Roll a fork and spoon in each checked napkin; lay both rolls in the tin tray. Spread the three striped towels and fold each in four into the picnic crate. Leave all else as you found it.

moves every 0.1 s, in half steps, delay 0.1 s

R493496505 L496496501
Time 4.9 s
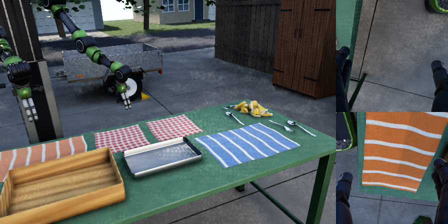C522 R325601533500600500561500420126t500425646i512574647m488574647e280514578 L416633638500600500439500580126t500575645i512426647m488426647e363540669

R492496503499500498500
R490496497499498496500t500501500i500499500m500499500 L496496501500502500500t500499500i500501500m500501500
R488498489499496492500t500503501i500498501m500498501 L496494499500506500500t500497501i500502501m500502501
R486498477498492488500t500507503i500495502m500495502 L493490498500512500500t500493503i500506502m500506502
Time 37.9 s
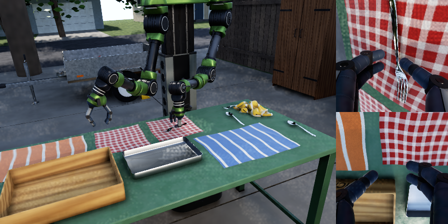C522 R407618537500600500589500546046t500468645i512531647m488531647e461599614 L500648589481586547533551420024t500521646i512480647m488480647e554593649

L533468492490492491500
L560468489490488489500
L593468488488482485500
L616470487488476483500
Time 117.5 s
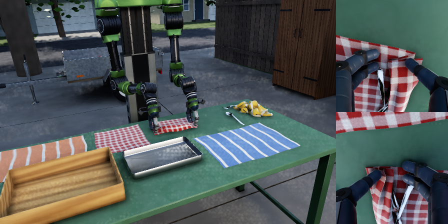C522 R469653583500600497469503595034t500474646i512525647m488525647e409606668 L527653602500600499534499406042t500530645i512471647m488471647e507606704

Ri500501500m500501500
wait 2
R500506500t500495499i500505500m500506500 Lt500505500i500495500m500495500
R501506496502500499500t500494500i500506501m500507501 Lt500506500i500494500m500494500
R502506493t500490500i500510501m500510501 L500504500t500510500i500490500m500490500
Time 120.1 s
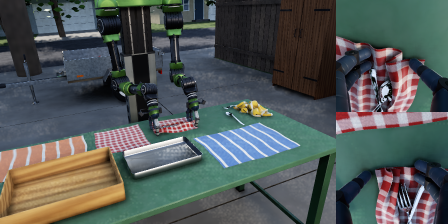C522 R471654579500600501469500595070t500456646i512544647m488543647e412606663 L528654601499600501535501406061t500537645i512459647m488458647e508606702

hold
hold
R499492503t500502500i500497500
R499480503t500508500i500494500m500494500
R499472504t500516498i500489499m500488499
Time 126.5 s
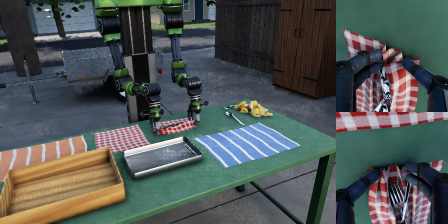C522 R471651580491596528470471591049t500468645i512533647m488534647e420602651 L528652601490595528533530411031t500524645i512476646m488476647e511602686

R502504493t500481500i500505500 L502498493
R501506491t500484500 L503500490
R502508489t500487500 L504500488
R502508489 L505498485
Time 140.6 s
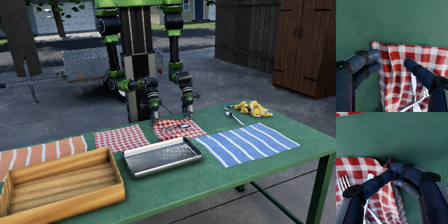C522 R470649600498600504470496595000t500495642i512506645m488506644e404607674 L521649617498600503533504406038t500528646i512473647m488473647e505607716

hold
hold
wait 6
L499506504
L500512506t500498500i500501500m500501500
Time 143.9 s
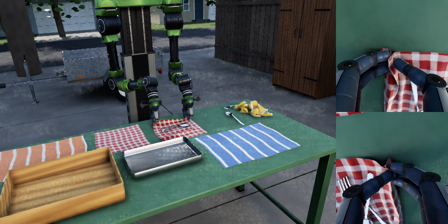C522 R470649600498600504470496595000t500495642i512506645m488506644e404607674 L521654618499600503533503406005t500510642i512489644m488488644e505607718

L499504504t500497500i500503500m500503500
Lt500495499i500504499m500504499
L498504505t500493498i500506499m500506499
Lt500494498i500505499m500505499
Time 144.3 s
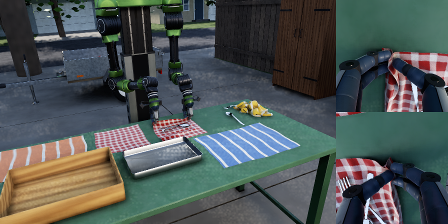C522 R470649600498600504470496595000t500495642i512506645m488506644e404607674 L521654619499600504533504406000t500508642i512491644m488491644e505607718

Lt500495498i500505499m500505499
L499504503503500501500t500495498i500505499
L499504504m500504499
Lt500494498m500504499
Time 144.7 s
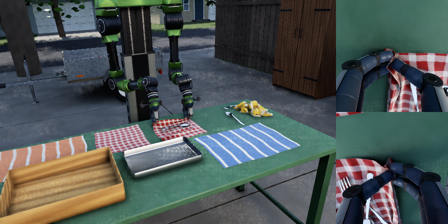C522 R470649600498600504470496595000t500495642i512506645m488506644e404607674 L521654619499600504533504406000t500506642i512493644m488494644e505607718

L499504504503500501500
Li500505499m500504499
Li500505498m500505498
L498504505t500493497
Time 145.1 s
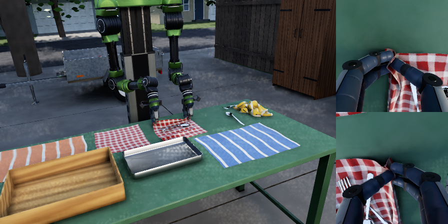C522 R470649600499600504470496595000t500495642i512506645m488506644e404607674 L521654619498600505533506406000t500506642i512493644m488494644e505607718

L498506505502500499500
Li500505498
hold
hold
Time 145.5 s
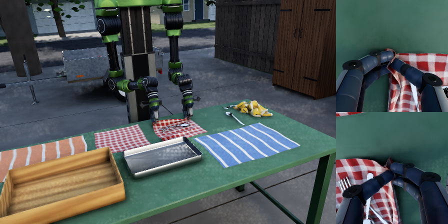C522 R470649600499600504470496595000t500495642i512506645m488506644e404607674 L521654619498600506533506406000t500506642i512494644m488494644e505607717

L499502503
R500498500 L499496503
R501496497503498501500 L500488500501496502500
R502494495503496501500 L501478497
R504492492505494502500 L504472492503494501500
R502490489507494502500 L505472490
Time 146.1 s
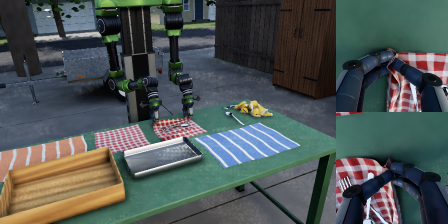C522 R470649600498600505470495595000t500495642i512506645m488506644e405607673 L521653619497600506534507406000t500506642i512493644m488494644e505607717

R505488485508494504500 L505474485504496501500
R506486481510496503500 L507476483507496502500
R509484478510496505500 L509478478510494503500
R510482473512496504500 L512480473514494504500
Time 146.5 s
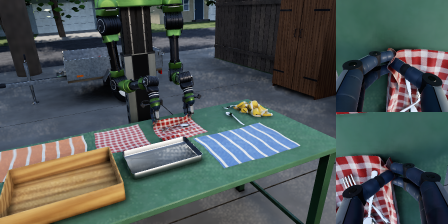C522 R471647597496600509467490594000t500495642i512506645m488506644e408607670 L522649617497600509536509407000t500506642i512493644m488494644e506607712

R510482469515496505500 L513482470515494505500
R512482468515496505500 L512482468515496505500
R511482466515496505500 L512484468515496505500i500506498
R511482466514496504500 L512484468515498505500
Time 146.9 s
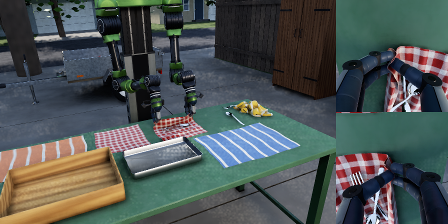C522 R473645592493598517465482592000t500495642i512506645m488506644e414605662 L524646612493598516539518409000t500506642i512493644m488494644e508606702

R511484466515498505500 L512484468515498505500
R511486464515498505500 L512484468515498505500
R513490464515498505500 L512488468515498505500
R513492466515498505500 L512492468515498505500
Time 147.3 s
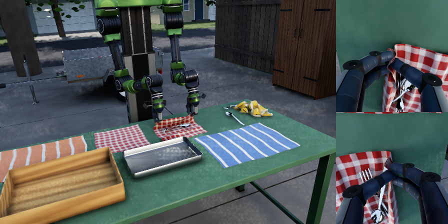C522 R475642587490596525464473589000t500495642i512506645m488506644e420603654 L526643607490596525539526412000t500506642i512494645m488494644e510604692

R511498466515500505500 L512498468517498507500
R511502466515500507500 L512502468517498507500
R511508464517500507500 L512506468517498507500
R511512466517500507500 L510510469517498505500
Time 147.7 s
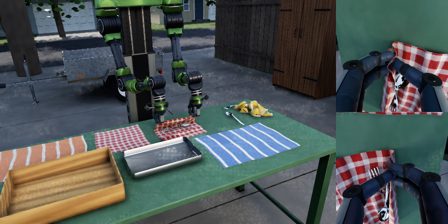C522 R477642581486593533465464586000t500495642i512506645m488506644e426599645 L528643601486593534539536415000t500506642i512494645m488494644e512600681

R507512472513500506500 L508510476512498504500
R506508481510500503500 L505508483510500503500
R503504490 L504504492
hold
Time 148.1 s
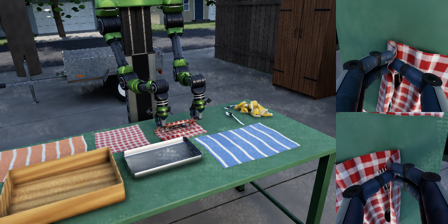C522 R478644576483589541466455583000t500495642i512506645m488506644e431594637 L530645597483590541539544419000t500506642i512494645m488494644e514596673

hold
hold
hold
R501504496505500502500 L501504496505498502500
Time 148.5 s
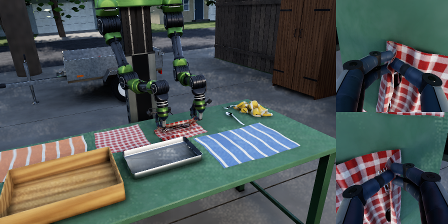C522 R479644575483589542466455582000t500495642i512506645m488506644e431594636 L530645596483589542538545419000t500506642i512494645m488494644e515595671

R503508490510500505500 L504510488510498503500
R505512483515500505500 L507512483515496505500
R507514483515500507500 L508514480517498505500
R505514483515500505500 L507514485517498505500
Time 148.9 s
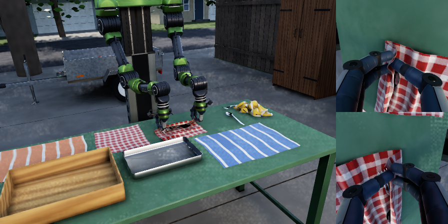C522 R479645574481587546467450580000t500495642i512506645m488506644e433591633 L531646595481587546538549422000t500506642i512494645m488494644e516593668

R504514488513500506500 L504514488514500504500
R502514489512500504500 L503512490512500504500
R503512490510500505500 L504510492510500505500
R502512493508500504500 L502510495508500504500
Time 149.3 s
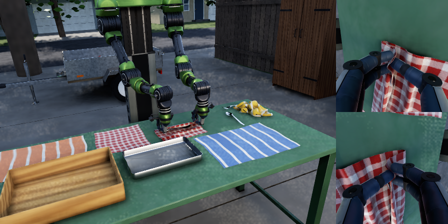C522 R480648571478582553469443576000t500495642i512506645m488506644e437586626 L532649592479582554537557427000t500506642i512494645m488494644e518587660

R501512496505500502500 L501510497505500502500
L499506498503500501500
hold
R499498503500500500500
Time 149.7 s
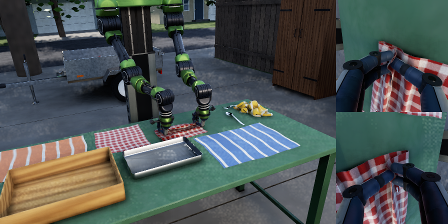C522 R480650570477579557470439573000t500495642i512506645m488506644e439582623 L532651591477579557536561430000t500506642i512494645m488494644e519584656

hold
hold
hold
hold
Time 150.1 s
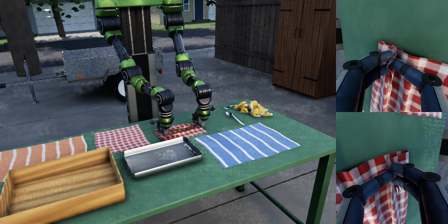C522 R480650570477579557470439573000t500495642i512506645m488506644e439582622 L532651591477579557536561430000t500506642i512494645m488494644e519584656

hold
hold
Lt500494498
Rt500502499i500498499m500498499 Lt500499500i500501499m500501500
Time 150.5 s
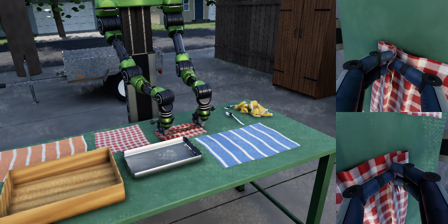C522 R480650570477579557470439573000t500495642i512506645m488506644e439582622 L532651591477579557536561429000t500506642i512494645m488494644e519584656

Rt500494502i500505501m500505501 Lt500506502i500495501m500494502
Rt500489503i500509502m500509502 Lt500511503i500491502m500491502
Rt500488503i500509502m500510502 Lt500511503i500491502m500491502
Rt500493501m500506501 Li500495501
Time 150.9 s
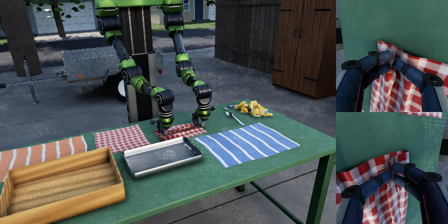C522 R480650570477579557470439573003t500490644i512510646m488510645e439582622 L532651591477579557536561429004t500510644i512490645m488490646e519584656

Ri500502500 Lt500502500
Lm500499500
hold
hold
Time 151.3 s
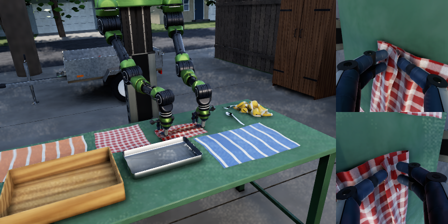C522 R480650570477579557470439573015t500483645i512515646m488516646e439582622 L532651591477579557536561429015t500517645i512485646m488484647e519584656

hold
R499496498i500501500 L500496500t500501500i500499500
R502494495498502501500t500498500i500503500m500502500 L503494497497498499500t500502500i500498500m500498500
R504490488494504500500 L505488490495498498500
R507486485489504500500t500497500i500503500m500503500 L507486485492496494500t500503500i500497500m500497500
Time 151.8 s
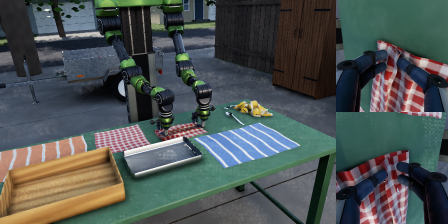C522 R480650570477579557470439573016t500483645i512516646m488516646e440581622 L532650591477579557536561429016t500517645i512484646m488484646e519583656

R507486483487506498500 L507484483491496493500
R507486483485508499500t500497500i500503500m500503500 L507486483488496491500t500503500i500497500m500497500
R505490483483510500500 L507490483488494489500
R505492485481510500500t500497500i500503500m500503500 L505492485485492488500t500503500i500497500m500497500
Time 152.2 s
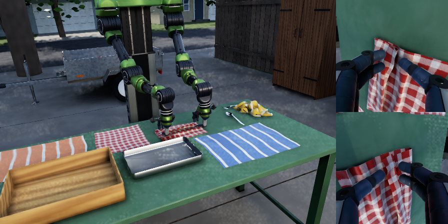C522 R482648567479583552472444578022t500480645i512519646m488519646e440582623 L533648588479583552540556427022t500520645i512481647m488481647e519584656

R506494487480512498500 L505494485485490488500
R506494487478514499500t500498500i500502500m500503500 L504494488485488486500t500503500i500497500m500497500
R504496488477516500500 L504496488483486487500m500498500
R504496488475518500500t500498500i500503500m500503500 L504494488482484485500t500502500i500497500m500497500
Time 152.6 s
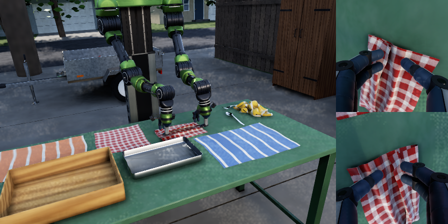C522 R483647564482588544478453585028t500477645i512522646m488522646e439584625 L535648585482588544547547425028t500523645i512478647m488478647e518586658

R504496488474520499500i500502500m500502500 L502496489481482483500m500498500
R505496490474522499500t500497500i500503500m500502500 L503496490481480483500t500502500i500498500m500498500
R503496490471526497500 L501496491479478482500
R502498493471528497500t500498500i500502500m500502500 L502496493477474483500t500502500i500498500m500498500
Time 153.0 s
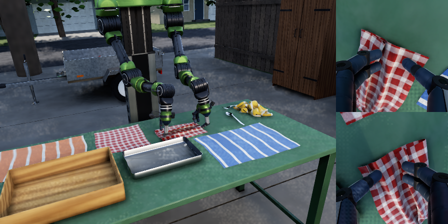C522 R484647561487594532488466593033t500475645i512524647m488524646e437587629 L535647582486593533558535426033t500525645i512476647m488476647e516589662

R502496493469530496500 L502496493475472483500
R502496495468530494500t500498500i500502500m500502500 L502496493475470483500t500502500i500497500m500498500
R502498495468532492500m500502500 L500496494474468486500i500498500m500498500
R501498496469534492500i500502500 L499496496474468486500t500502500
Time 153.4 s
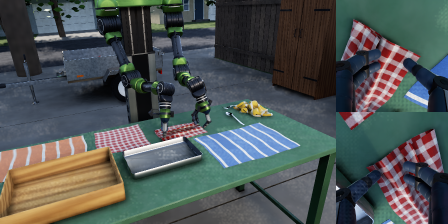C522 R485647559493598518503482598037t500473645i512526647m488526646e435591635 L536647580491598518572519433037t500527645i512474647m488474647e514593667

R499500498474530492500 L499498498477474489500
R500498500481522494500 L500498500482480491500
R500498500488512496500 L500500500490488495500
hold
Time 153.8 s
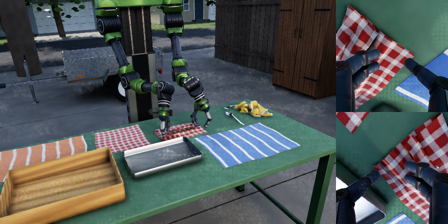C522 R485647558499600503520497598040t500471645i512528647m488528646e433595640 L536647579496600504582506444040t500529645i512472647m488472647e512596672

hold
hold
hold
R499508503 L499506503
R499516504 L497516503
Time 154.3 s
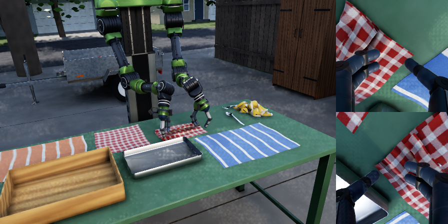C522 R485647558500600500522500598040t500471645i512528647m488528646e433595641 L536647579497600502584504446040t500529645i512472647m488472647e511596673

R499526504 L496524501
R499528504 L498528501
R499528504 L498526501
R499524503 L498524501
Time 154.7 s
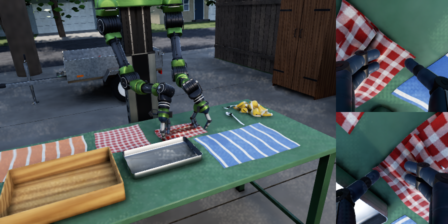C522 R485650558500600501522499598040t500471645i512528647m488528646e432595641 L536650579497600502584504446040t500529645i512472647m488472647e511596673

R499520503 L498520501
R499514503 L498516501
R501508502 L499510503
R501508502 L499510503
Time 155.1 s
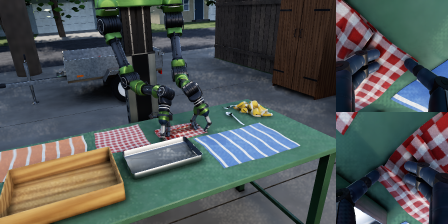C522 R485654558500600500522500598039t500471645i512528646m488528646e432595641 L536654579497600502584503446039t500529645i512472647m488472647e511596673

Lt500501501
Rt500499501
hold
Rm500501501
R499508503
Ri500500501
Lt500502502i500499500
hold
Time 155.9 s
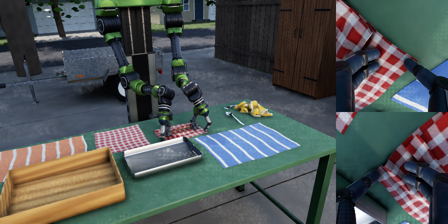C522 R485654558500600500522500598039t500471646i512528647m488527647e433595641 L536654579498600501584502446039t500528645i512472647m488472647e511596673

Rt500503500i500498500m500498500 Lt500498500i500503499m500503499
Rt500507498i500495499m500495499 Lt500493498i500507498m500507498
Rt500511497i500492498m500492498 Lt500489497i500510498m500509498
Rt500508498 Lt500492498i500507499m500506499
Rt500509498i500492499m500493499 Lt500491498i500507499m500507499
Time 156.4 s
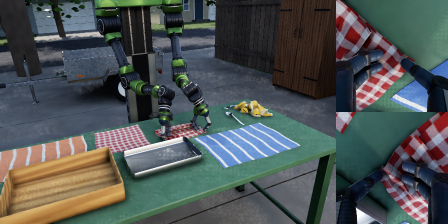C522 R486654558501600500522500598026t500479644i512523645m488522645e433595641 L536654578498600501584502446024t500520643i512479645m488479645e511596673

Rt500504500i500495500 L495506504t500496500i500504500m500504500
R499506504t500505499i500494500m500494500 L495506504t500497500i500504500m500504500
Rt500502500i500497500m500496500 Lt500500501
Ri500497500 L497506503
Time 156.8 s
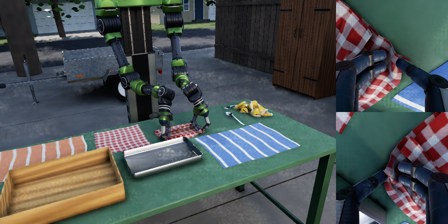C522 R486654559501600500522499598015t500485643i512517645m488517645e433595641 L536654579497600502584503446014t500515642i512483645m488484645e511596673

R499504503t500499501i500499501m500499501 L496506501t500502502i500501501m500500501
R499504504503500501500t500502500i500497500m500497500 L494506502t500498500i500503500m500502500
R501506504 Lt500496499i500504499m500503499
R501506504t500507498i500494499m500494499 Lt500493498i500507498m500506498
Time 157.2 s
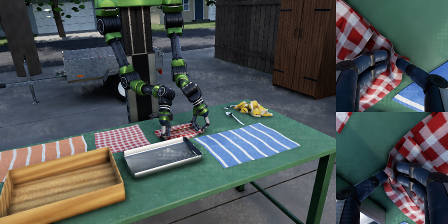C522 R486654559500600501522499598012t500486643i512515645m488515645e433595641 L535654578497600502584503446012t500514643i512485645m488485645e511596673

Rt500507498i500494499m500494499 L495506504501500502500t500493498i500507498m500506498
R501504504t500506498i500494499m500494499 Lm500505499
Rt500505499i500495499m500494499 L497504503t500496499i500505499m500504499
R499504504t500504499i500495499m500495499 L496504501503500501500i500504500m500503500
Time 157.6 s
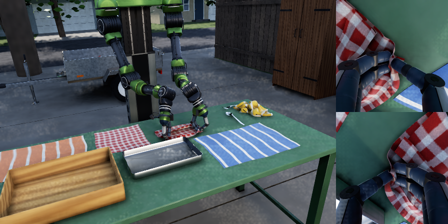C522 R486654559500600502522498598000t500493641i512510644m488510644e433595641 L534655578497600502584504446000t500507641i512490643m488491643e511596673

R499504504m500495499 Lt500498500i500504500m500503500
R501504504502500499500t500504499i500496499m500495499 L496502501t500498500m500503500
Ri500496499 L496504501501500502500t500497500i500504500m500503500
R501504504 L496504501t500496499
